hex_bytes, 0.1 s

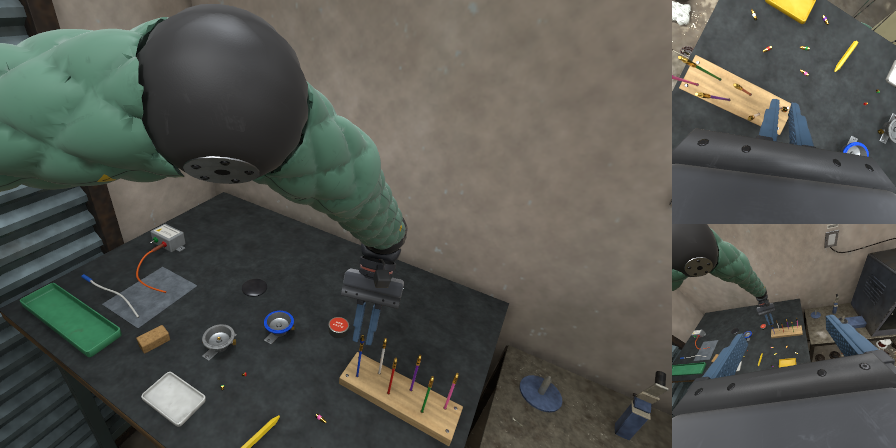R -15 167 31, 44 34 83, 89 -5 -45, 110. L 86 585 509, -13 87 -48, -96 0 28, 15. Camera 727, 3 54 84, 100 -6 0

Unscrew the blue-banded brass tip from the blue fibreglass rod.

8008008018008008000008067F67F96977FFA7CDDA
